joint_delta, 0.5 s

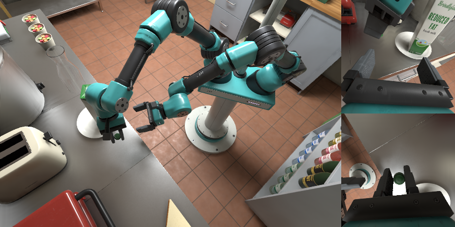R joints 16 35 72 2 54 -58, 704 -498 132, 33 26 -91, 62 -79 1, 26. L joints -51 64 81 -11 -23 -3, 598 -450 123, 47 -84 -27, -87 -49 1, 94. Camera 918 -245 808, -49 -10 -86, -29 96 5

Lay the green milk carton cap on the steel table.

R508562520508420480474 L570399614588513401500
